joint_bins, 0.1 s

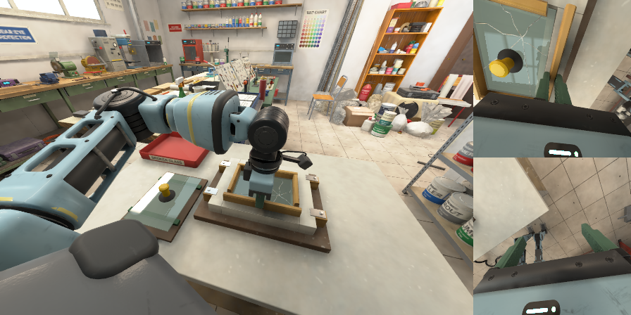R joints 4 123 37 112 121 -86 38, 429 -350 197, 0 0 -100, 0 -100 0, 110. L joints 131 40 -95 114 100 -88 3, 453 156 88, 1 0 -100, -94 -34 -1, 12. Torso joints 388. Base. Camera 193 50 427, 66 46 -59, 57 -82 0

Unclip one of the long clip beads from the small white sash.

128 128 128 128 128 128 128 255 128 128 128 128 128 128 128 1 128 128 128 128
